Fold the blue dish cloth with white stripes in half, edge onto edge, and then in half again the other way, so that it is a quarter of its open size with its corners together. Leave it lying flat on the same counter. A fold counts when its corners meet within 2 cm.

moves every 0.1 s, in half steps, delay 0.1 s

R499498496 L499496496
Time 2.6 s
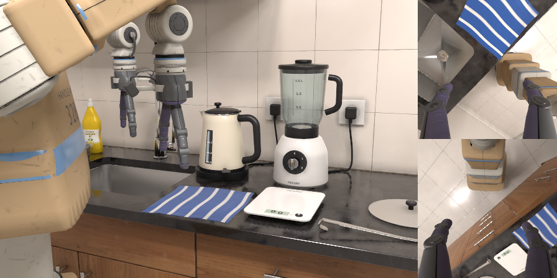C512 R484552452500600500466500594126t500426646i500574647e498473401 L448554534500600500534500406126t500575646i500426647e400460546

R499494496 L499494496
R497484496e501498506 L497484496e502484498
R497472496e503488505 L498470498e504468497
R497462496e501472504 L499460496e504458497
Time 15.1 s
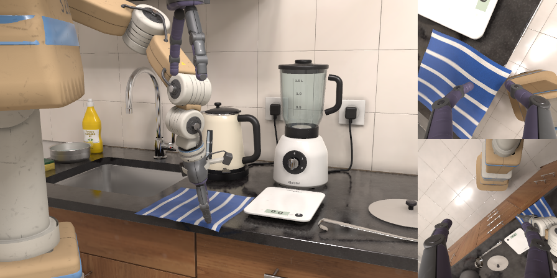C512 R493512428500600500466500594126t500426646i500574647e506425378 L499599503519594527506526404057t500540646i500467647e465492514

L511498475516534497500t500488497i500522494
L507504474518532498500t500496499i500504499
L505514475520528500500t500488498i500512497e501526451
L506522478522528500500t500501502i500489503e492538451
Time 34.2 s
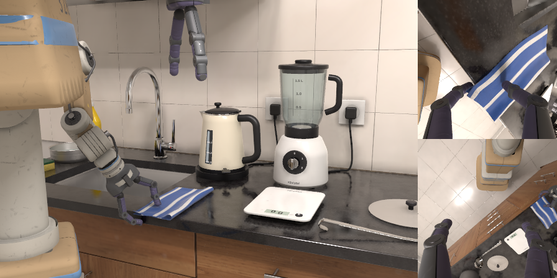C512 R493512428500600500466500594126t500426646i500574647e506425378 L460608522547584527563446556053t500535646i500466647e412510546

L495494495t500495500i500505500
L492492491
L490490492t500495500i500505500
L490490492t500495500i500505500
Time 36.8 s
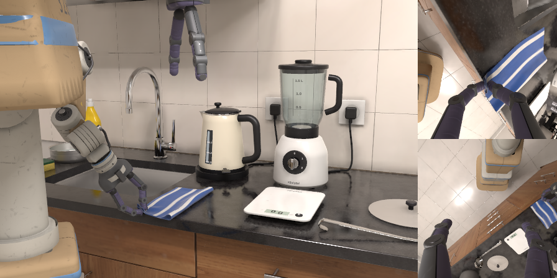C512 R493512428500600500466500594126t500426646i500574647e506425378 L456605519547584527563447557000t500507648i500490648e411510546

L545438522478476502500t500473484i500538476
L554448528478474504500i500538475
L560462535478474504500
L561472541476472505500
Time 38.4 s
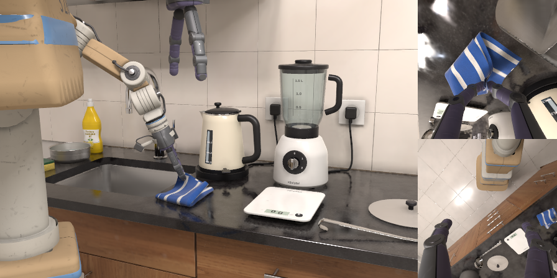C512 R493512428500600500466500594126t500426646i500574647e506425378 L482592551539592509484497599000t500506647i500490648e409495555

L486516542486472489500
L486524542487478486500
L487520529492486489500
L492508512497492496500
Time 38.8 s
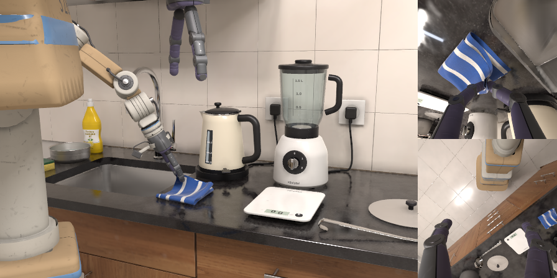C512 R493512428500600500466500594126t500426646i500574647e506425378 L479596560545589508467509594000t500506647i500490648e405496555

L496500501
L498498498
hold
hold
hold
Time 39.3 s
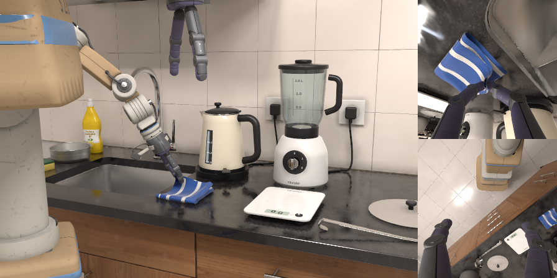C512 R493512428500600500466500594126t500426646i500574647e506425378 L479597562546588508464510593000t500506647i500490648e404497554

L495506503
L491514508
L490518510
L492516510
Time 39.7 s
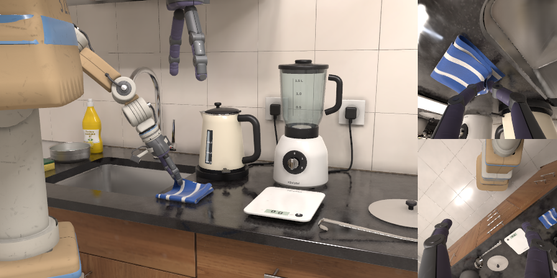C512 R493512428500600500466500594126t500426646i500574647e506425378 L477600563546589508464511593000t500506647i500490648e404498554

L493508507
L496502501
L498498498
hold
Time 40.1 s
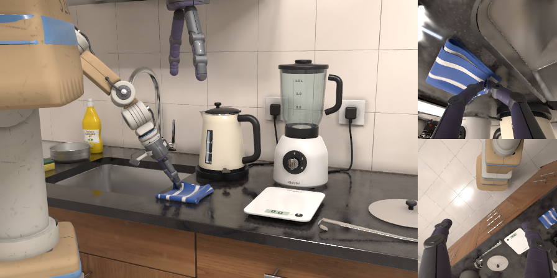C512 R493512428500600500466500594126t500426646i500574647e506425378 L477602565546588508464511593000t500506647i500490648e405500553

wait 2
Lt500478487i500533480
Lt500501496i500508493
Lt500522500i500478499
Lt500535499i500466499
Lt500534500i500463500
Lt500519499i500480500
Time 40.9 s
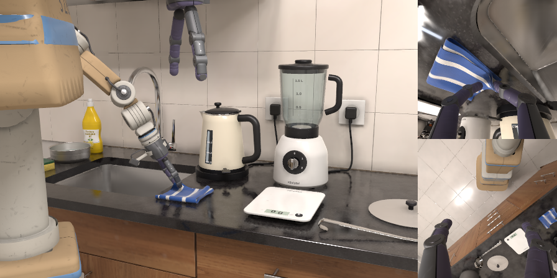C512 R493512428500600500466500594126t500426646i500574647e506425378 L477602565546588508464510593017t500518646i500484646e405500553

hold
Lt500501500i500499500
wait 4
L498496500
L497496507
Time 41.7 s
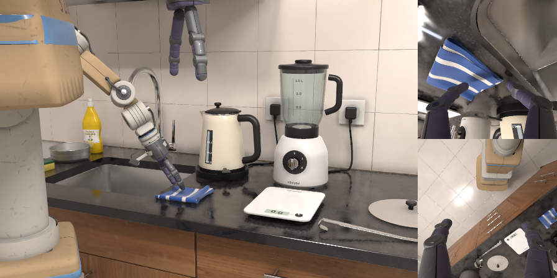C512 R493512428500600500466500594126t500426646i500574647e506425378 L477602565546588508464510593070t500544646i500457647e405500553

L496494519
L494492532
L494484532
L495472515
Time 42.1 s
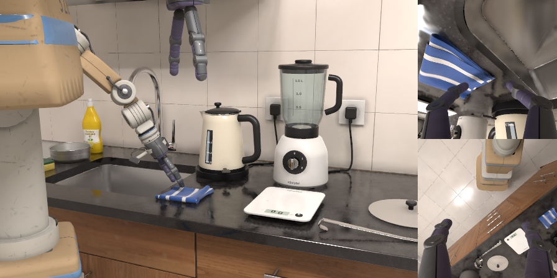C512 R493512428500600500466500594126t500426646i500574647e506425378 L476602570546589508464511593070t500544646i500457647e405499553

L496452501500500502500
L495432487499500506500
L495420474498500513500
L496418458496500519500
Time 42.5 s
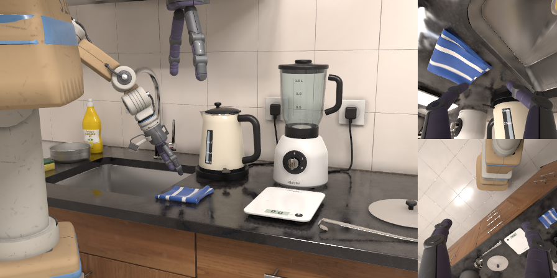C512 R493512428500600500466500594126t500426646i500574647e506425378 L475591570543590508463510593070t500544646i500457647e402493556

L497424445494500524500
L496432438494500524500
L498446447498502519500
L498468468498502513500
